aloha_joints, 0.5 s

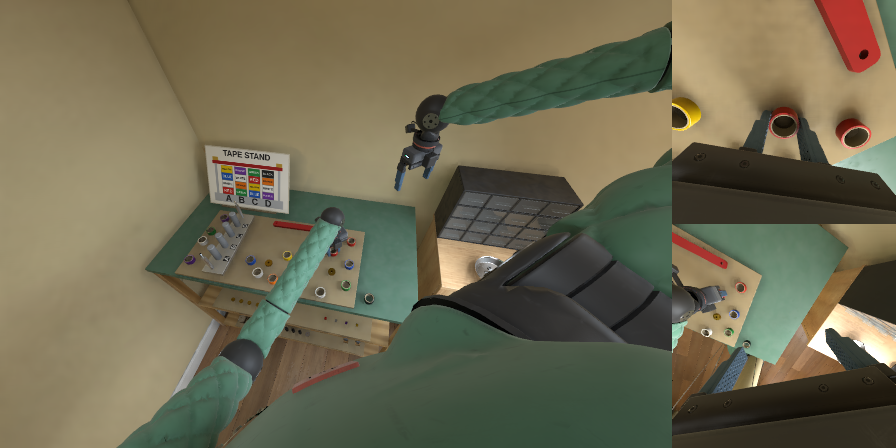R joints 3 109 -20 129 95 -64 34, 501 -545 1196, 0 0 -100, 0 -100 0, 110. L joints 27 -9 -57 81 18 -102 59, 594 -300 847, 0 0 -100, 0 -100 0, 37. Torso joints 904. Base. Camera 127 -49 1659, 56 -32 -77, -50 -87 0
[0.466, -0.156, -0.993, 1.405, 0.310, -1.774, 1.038, 0.33, 0.048, 1.910, -0.357, 2.249, 1.655, -1.125, 0.592, 1.00, 0.904, 0.000, 0.000, 0.000]

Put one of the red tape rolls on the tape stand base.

[0.481, -0.126, -0.959, 1.483, 0.332, -1.843, 1.024, 0.26, 0.047, 1.910, -0.355, 2.250, 1.655, -1.127, 0.593, 1.00, 0.904, 0.000, 0.000, 0.000]
